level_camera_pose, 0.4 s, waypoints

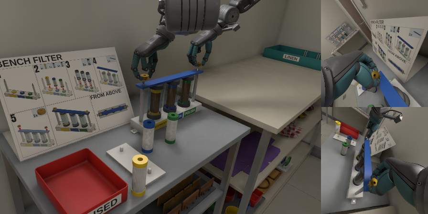R 186 270 1013, 0 100 1, -95 0 -32, 22, tips 15 27 124, 24 63 125, 7 66 125, -10 42 58. L -31 270 793, 1 100 1, 84 -1 54, 21, tips 16 -28 124, 23 -64 125, 6 -65 125, -10 -43 55. Base. Camera 487, 4 44 90, 100 -9 0
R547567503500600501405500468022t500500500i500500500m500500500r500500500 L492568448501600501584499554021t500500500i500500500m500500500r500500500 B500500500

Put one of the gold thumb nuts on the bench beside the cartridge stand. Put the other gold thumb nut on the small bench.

R546567503500600501405500468006t501513497i499494499m499493498r500501499 L492567448500600501584499554006t500485496i499506499m500507497
